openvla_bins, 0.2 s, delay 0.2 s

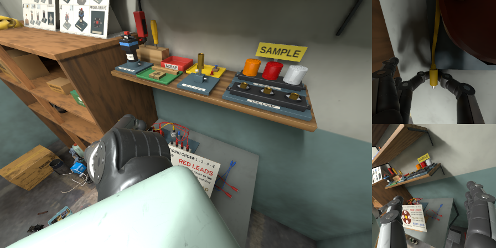R 419 243 83, 3 -63 78, 94 28 19, 126, tips 0 -75 145, 23 74 147, 0 74 147, -23 74 147. L -310 156 994, -13 61 78, 79 54 -29, 0, tips 0 10 142, 23 -78 145, 0 -6 144, -23 -77 145. Base. Head 61 43. Camera 810, 0 -73 -68

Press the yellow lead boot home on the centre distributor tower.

128 128 128 128 128 128 255 128 128 128 128 128 128 128 128 128 128 128 128 128 128 128 128 128 128 29 128 128 128 128 125 126 128 128 128 128 125 126 128 128 128 128 128
